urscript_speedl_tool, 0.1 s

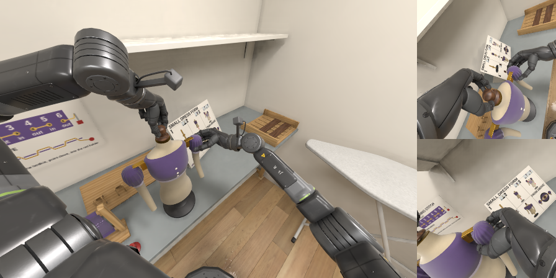R -51 369 424, -92 34 -19, -19 2 98, 49, tips 15 14 124, 21 79 125, 4 78 125, -13 73 121, -28 74 109. L -146 243 344, 0 100 0, -1 0 -100, 27, tips 15 -25 124, 24 -67 126, 6 -67 126, -10 -40 66, -22 -39 60. Base. Camera 690, 0 63 77, 100 0 0

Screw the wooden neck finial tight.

speedl(in_tool([0.000, 0.000, 0.000, 0.00, 0.00, 0.00]), a=5) # right
rq_move(164) # right
set_thumb([0.000, 0.000, 0.000]) # right
set_index([0.000, 0.000, 0.000]) # right
set_middle([0.000, 0.000, 0.000]) # right
set_ring([0.000, 0.000, 0.000]) # right
set_little([0.000, 0.000, 0.000]) # right
speedl(in_tool([0.000, 0.000, 0.000, 0.00, 0.00, 0.94]), a=5) # left
rq_move(223) # left
set_thumb([0.006, -0.029, -0.008]) # left
set_index([0.000, 0.000, 0.000]) # left
set_middle([0.000, 0.000, 0.000]) # left
set_ring([0.000, 0.000, 0.000]) # left
set_little([0.000, 0.000, 0.000]) # left
set_base([0.000, 0.000, 0.00])
